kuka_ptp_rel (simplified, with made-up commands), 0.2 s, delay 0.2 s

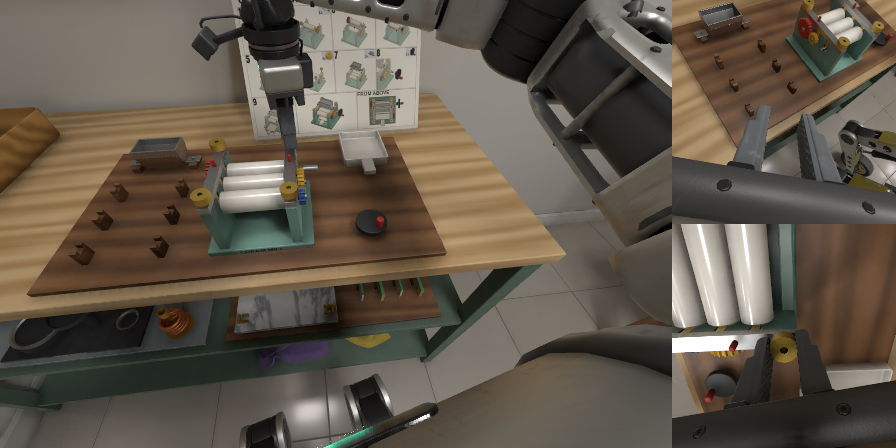R joints 100 20 -89 76 -81 97 -31, 504 -76 931, -1 0 -100, 100 -4 -1, 22. L joints 124 100 -94 116 -53 77 -33, 358 328 1040, 44 -63 -64, -82 -57 0, 26. Torso joints 298. Base. Head -19 50. Camera 113 -25 1167, 61 -21 -77, -32 -95 0

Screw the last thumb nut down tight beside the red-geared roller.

R: PTP_REL {A1 1.33, A2 0.04, A3 -1.89, A4 0.23, A5 1.62, A6 -1.11, A7 23.64}
R: GRIP(0.1)
L: PTP_REL {A1 0.07, A2 -0.02, A3 0.10, A4 -0.05, A5 0.06, A6 0.13, A7 0.06}
